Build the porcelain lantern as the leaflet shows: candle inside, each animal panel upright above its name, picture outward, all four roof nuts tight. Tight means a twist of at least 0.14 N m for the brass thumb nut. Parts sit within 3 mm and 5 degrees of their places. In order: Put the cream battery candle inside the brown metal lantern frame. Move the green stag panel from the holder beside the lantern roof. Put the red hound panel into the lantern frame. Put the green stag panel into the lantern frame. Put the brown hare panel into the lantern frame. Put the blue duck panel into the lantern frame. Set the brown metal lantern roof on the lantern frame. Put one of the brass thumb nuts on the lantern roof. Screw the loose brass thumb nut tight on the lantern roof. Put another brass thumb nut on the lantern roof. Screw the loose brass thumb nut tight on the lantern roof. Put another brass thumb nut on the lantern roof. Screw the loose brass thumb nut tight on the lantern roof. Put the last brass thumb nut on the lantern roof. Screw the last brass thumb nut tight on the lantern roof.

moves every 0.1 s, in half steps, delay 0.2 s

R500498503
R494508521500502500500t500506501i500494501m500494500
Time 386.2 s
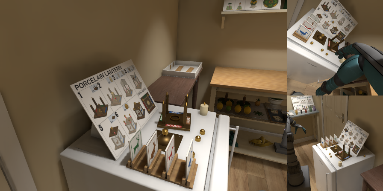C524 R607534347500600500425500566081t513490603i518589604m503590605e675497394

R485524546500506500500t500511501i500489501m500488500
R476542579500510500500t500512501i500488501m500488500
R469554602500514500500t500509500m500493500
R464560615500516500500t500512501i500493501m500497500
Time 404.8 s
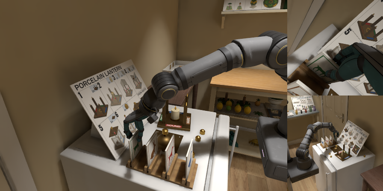C524 R490592372505600497409506542012t513528605i518552605m503553606e587522373

Ri500496500m500495500
Rt500504500i500496500
Rt500506499
Rt500508499
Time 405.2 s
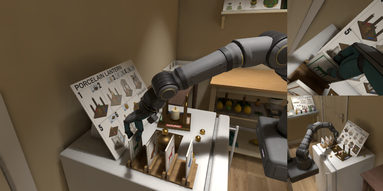C524 R490592372505600497409506542004t513532604i518548605m503548606e587522373

Rt500507498i499498499m501497498
Ri499497499
Rt499502499i499496499m501496498
R500496503t498500499i499495499m500495497
R502480501t498499499m500495497
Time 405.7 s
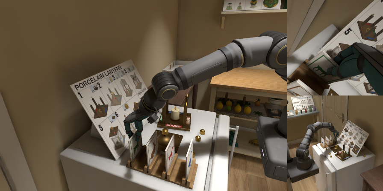C524 R490592372505600497409506542001t513533605i518546606m504546605e588522373

R502458501t498499499i500496498m499495498
R502434501500498500500
R504418505
R509412514500490500500
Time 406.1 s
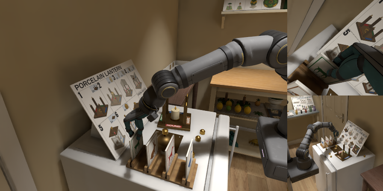C524 R490589372505600497409506542002t511529605i517543605m503543604e589520373

R518414526501482498500
R528422543503472500500t501507500i501505502m501506503
R538436553503464500500t501506500i502506502m501508503
R543452562502458501500t501506500i502507502m501508503
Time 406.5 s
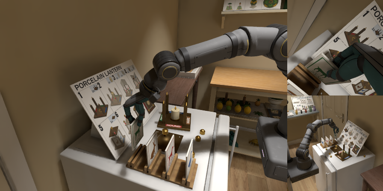C524 R492575374506600498407506536002t511528605i517543604m503542604e593515377

R547466565502454501500t502508498m501502500
R547476568502454501500t501504499i499499500m500497499
R545480566502454501500t500499499i499496499
R545482566502454501500t499496500i499496499m499497499
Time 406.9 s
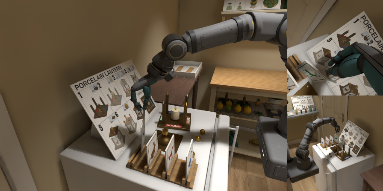C524 R498567384505600501401505512001t512537604i519550606m504550607e601507386

R545482566502454501500
R547482568502454501500
R547482568502454501500
R548484566502454501500
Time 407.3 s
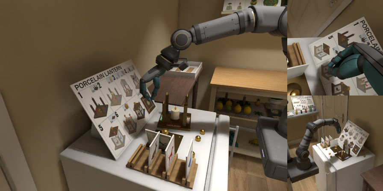C524 R506564396503600503401504486000t512534604i518546606m503546606e608504393

R547484565502454501500
R547484565502454501500
R545482566502452501500
R545484566500452503500
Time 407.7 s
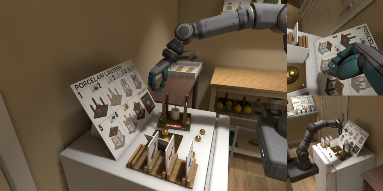C524 R514561406501600505408503460000t512533604i518546606m503546605e612503399

R545484566500454503500
R547484568500454503500
R545482566500454503500
R547484568500454503500
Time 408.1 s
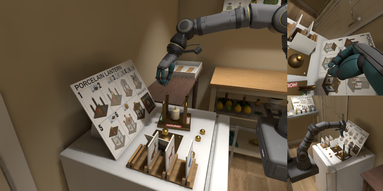C524 R520559416498600505420502439000t512533604i518546606m503546605e613504404

R545484566500454503500
R545486566500454503500
R547488565500454500500
R547496565500454500500
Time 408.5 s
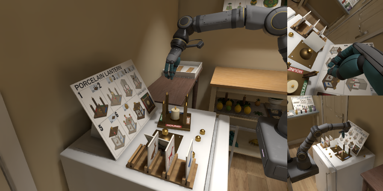C524 R529555429494600505442501418000t512533604i518546606m503546605e612508412

R545506564500456500500
R536522552499466502500
R526534539499476502500
R513530520
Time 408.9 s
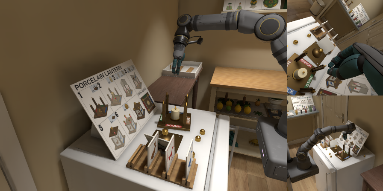C524 R536555439492600503466500406000t512533604i518546606m503546605e609514419

R506516509500494500500
hold
hold
hold
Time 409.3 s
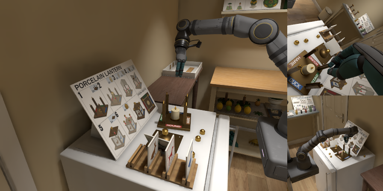C524 R539559443491600502473499404000t512533604i518546606m503546605e609516421

hold
hold
R498500499
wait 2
R496504479501512498500t501494501i500506500m500506500
R490510460501524498500t501489501i500511500m500510500
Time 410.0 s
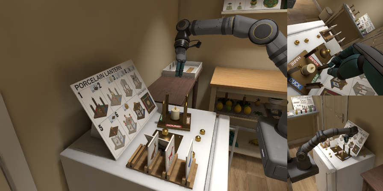C524 R538559443492600502473500404000t512533604i518546606m503546605e609516421

R484514438501536498500t501490500
R481518428500542497500
R480518423500546497500i500502500
R480520420500548497500
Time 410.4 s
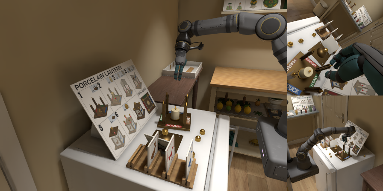C524 R536562435493600504458501409020t513523604i518556605m503556605e613509415

R480520420500548497500
R479520422500546497500
R479520422500546497500
R479518422500546497500
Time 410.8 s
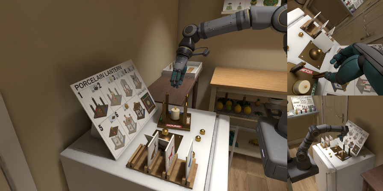C524 R533565421497600505434502425022t513522604i518557605m503556605e618503405

R479518422498548499500
R479518422498546499500
R477520423498546499500
R479520422498546499500
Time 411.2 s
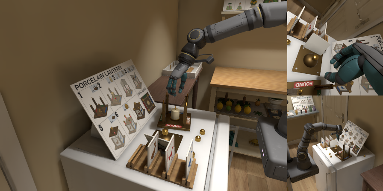C524 R530569408500600505416503446022t513522604i518557605m503556605e621499397

R479520422498546499500
R480520423498548499500
R479520422497548498500
R477518423497548498500
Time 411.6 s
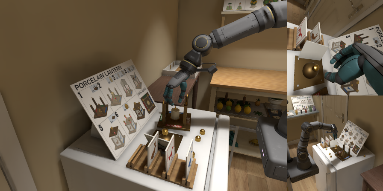C524 R527572396502600504406503467022t513522604i518557605m503556605e622498393

R477518423497548498500
R477518423498548499500
R479520422498548499500
R479520422497548500500
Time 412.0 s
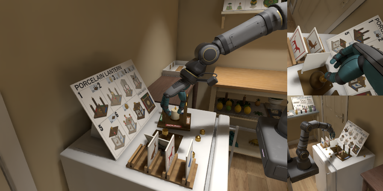C524 R523575381505600502400505497022t513522604i518557605m503556605e619498388

R479520424497548500500
R479520427497548500500
R480518430497544500500
R483516440497540500500
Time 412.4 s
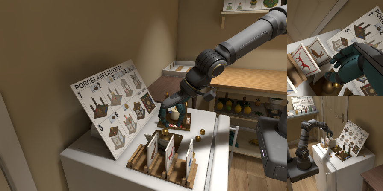C524 R519579368506600499403506524022t513522604i518557605m503556605e613501382

R488510459497526500500
hold
hold
hold
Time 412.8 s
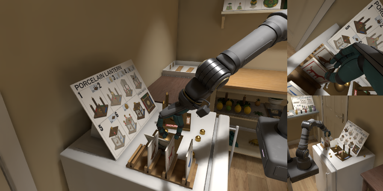C524 R517581359506600497409506541022t513522604i518557605m503556605e608504377

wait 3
R502498504
hold
hold
R500500503
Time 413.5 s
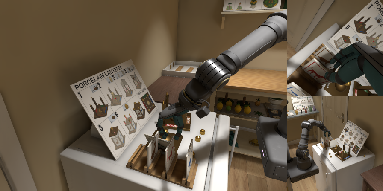C524 R517581359505600497409506541022t513522604i518557605m503556605e608504377

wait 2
R500514503
R499528504
R499542504
R498544503
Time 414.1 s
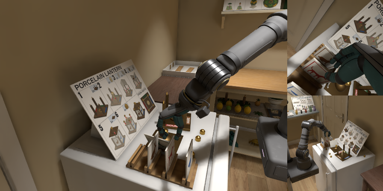C524 R517582359505600497409506541022t513522604i518557605m503556605e608503377

R499542502498500499500
R500538500
R502526501
hold
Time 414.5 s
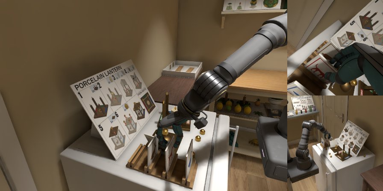C524 R517590360506600497409507541022t513522604i518557605m503556605e606505376

hold
hold
Rt500506500i500496500m500495500
Rt500504501m500496501
Rt500505501i500496500m500496501
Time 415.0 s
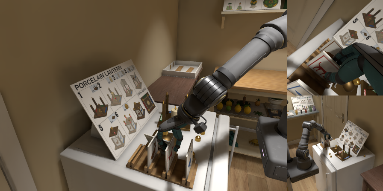C524 R517592359506600497409507541021t513522604i518557605m503556605e604506376

Rt501506500i500496500m500495500
Rt501507499i500496500m500494499
Ri500496500m500495499
Ri500496500
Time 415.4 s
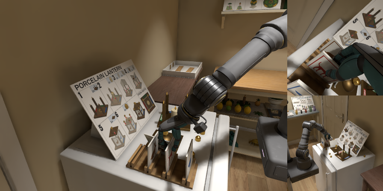C524 R517592359506600497409507541007t514530605i518551606m503549606e604506376

Ri500496499m500498499
Rt499503500i500497500m501497499
Rt499504500m501496499
Rt499505499i499498500m501496498
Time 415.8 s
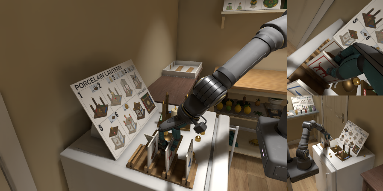C524 R517592359506600497409507541002t514532605i518547605m503546605e604506376

Rt499506499i499497499m500496498
Rt498506498
R500496503t498504498i500499499m500496497
R500480503
R500458503
R500434503500502500500
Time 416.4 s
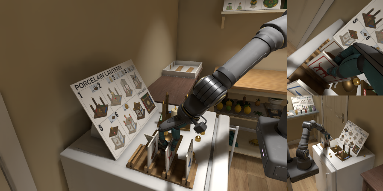C524 R517592359506600497409507541001t512532605i517546605m504545605e605506376

R504418508500506500500t499502499m499501501
R512414521500514500500t499503499i501498500m499500501
R522418537499526502500i501497499m499500501
R533432552499536502500t499504499i501496499m500499501
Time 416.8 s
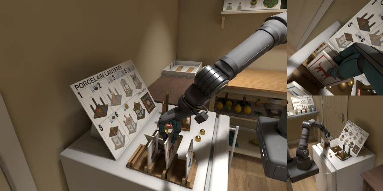C524 R517582360506600496410507543002t512532605i518546605m503546605e609503378

R537448560500542503500t500505499i500496499m500498500
R541464566500544503500t500506499i499497500m501497499
R540474567500546503500
R540480567500548503500
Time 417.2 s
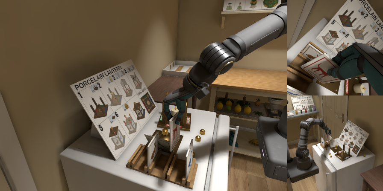C524 R522571368504600495420506560001t511532605i519545605m503547607e616500379

R537480568500548503500
R531480568500548503500
R527480570500546503500
R525482571500546503500
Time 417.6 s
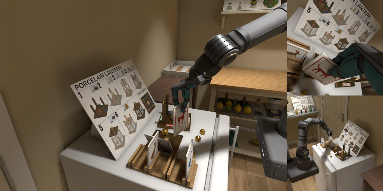C524 R529567379500600494439504579001t511532605i518545606m504546606e621498381

R521482573500546503500
R516482572500548503500
R512482574502548504500
R507482575503548502500
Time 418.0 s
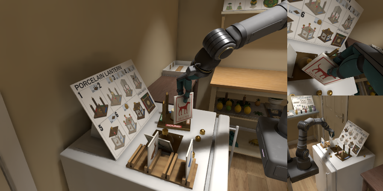C524 R532564389497600495460504591001t511532605i518545606m504546606e622498382

R503482577503546502500
R498482576503546502500
R497484578503546502500
R497486578503548502500
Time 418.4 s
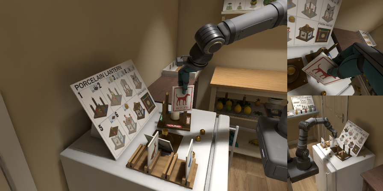C524 R533561403494600497490502599001t511532605i518545606m504546606e618499383

R497488575503546502500
R498496563502538501500
R497504548502528501500
R498506529502516501500
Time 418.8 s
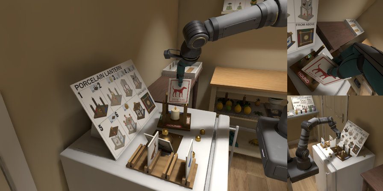C524 R533559416492600501517500599001t511532605i518545606m504546606e612501384

hold
hold
hold
hold
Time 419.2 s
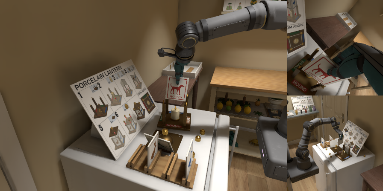C524 R532560421491600502527500596001t511532605i518545606m504546606e609502385

hold
R499500502503504500500
R499504502507508500500
R498510503511512498500
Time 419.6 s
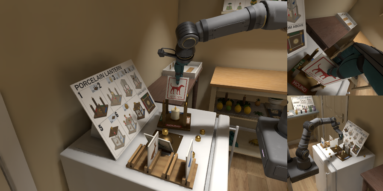C524 R532560421491600503526500596001t511532605i518545606m504546606e609503385

R498514503513512500500
R498518503508510499500
R499518502
R500518500
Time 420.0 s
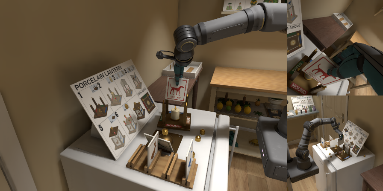C524 R532561421492599508532495595001t511532605i518545606m504546606e607504384

R502514501
R502510501
R502506501
R504504501
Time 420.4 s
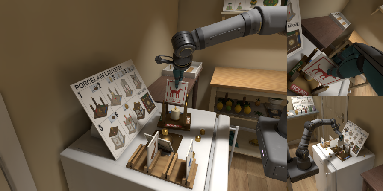C524 R532564421492599510534493594001t511532605i518545606m504546606e606504384

R506502499
R504502501
R502504501
R500508503500500497500
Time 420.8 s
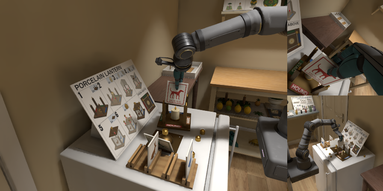C524 R532565421492599510534493594001t511532605i518545606m504546606e606504384

R498512503499500494500
R495514504499500492500
R490516503497500490500
R492512504
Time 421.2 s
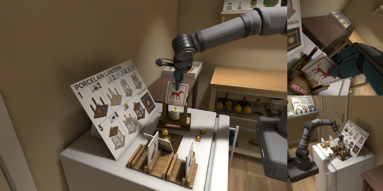C524 R532567421494599510534492594001t511532605i518545606m504546606e605505384

hold
R500502503
hold
hold
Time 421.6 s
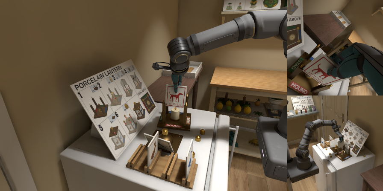C524 R531569421498600509533492594001t511532605i518545606m504546606e602507384

R496510502500500497500
R493524502500500493500
R493542502499500492500
R496554502500500493500
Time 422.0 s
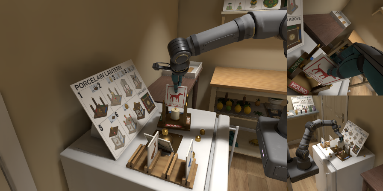C524 R531570421499600509533492594001t511532605i518545606m504546606e601507384

R499564502
R500570503
R500568503
R500560503
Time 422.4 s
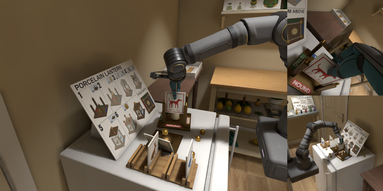C524 R530577421502600509533491594001t511532605i518545606m504546606e598510384

R502546501
R502532501
hold
hold
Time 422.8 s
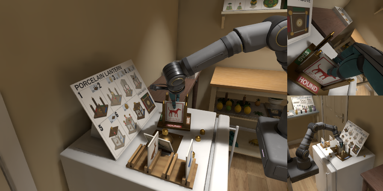C524 R530589421503600509533490594001t511532605i518545606m504546606e594513383

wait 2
Rt500501499i500502500m500500499
Rt501500500i500499500m500499500
Rt500499500i500501500m500501500
R500496503t500499500i500501500m500502500
R500478503t500498500i500503500m500503500
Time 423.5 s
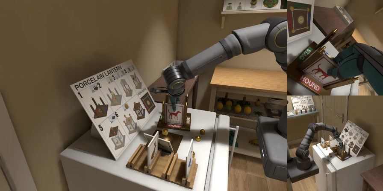C524 R530590421502600509533490594003t511531605i518546606m503547606e594513383

R500454500t500497500i500503500m500503500
R494428491498494499500t501493499i500508499m500507499
R488416476498488499500t501492499i500509499m500508499
R476426452497476500500
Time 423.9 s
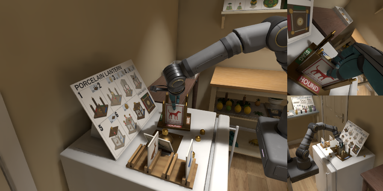C524 R530587422502600509533490594007t511529605i518548606m503550606e595512383

R465448429497464500500m500503500
R458476416497456500500
R453492410496452499500
R454500411496454499500t501500500
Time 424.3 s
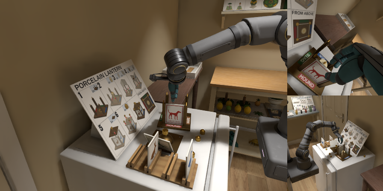C524 R526575413501600508519492598022t512522604i518557605m503557605e599509381

R453504410494452501500
R454506411496454502500
R453506410496452502500
R454506411496454499500
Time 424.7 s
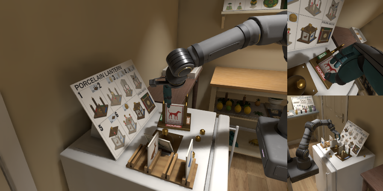C524 R518575397500600506491494599023t513522604i518557605m503557605e599509377

R454506411496452499500
R454506411496454499500
R453506410496452499500
R453506410496454499500
